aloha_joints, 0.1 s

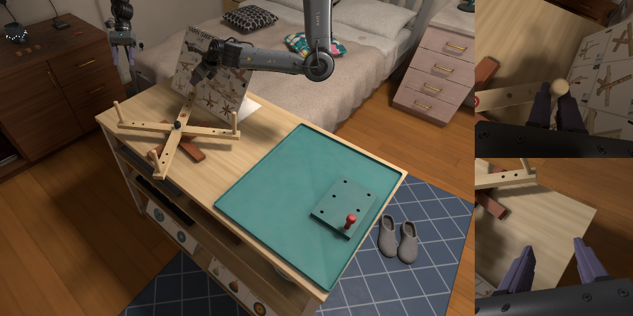R joints 38 88 -85 117 -11 -6 -116, 386 -363 186, 49 37 -79, 60 -80 0, 56. L joints 9 27 -60 116 -41 -47 -146, 253 -76 150, 13 -60 -79, -98 -22 0, 15. Torso joints 590. Base. Camera 948 739 825, -52 -44 -74, -64 76 0
[0.165, 0.473, -1.055, 2.026, -0.709, -0.827, -2.549, 0.15, 0.665, 1.539, -1.482, 2.038, -0.187, -0.112, -2.017, 0.60, 0.590, 0.000, 0.000, 0.000]

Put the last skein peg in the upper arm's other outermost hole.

[0.183, 0.427, -1.072, 1.974, -0.690, -0.834, -2.566, 0.00, 0.665, 1.539, -1.482, 2.038, -0.186, -0.112, -2.016, 0.60, 0.590, 0.000, 0.000, 0.000]
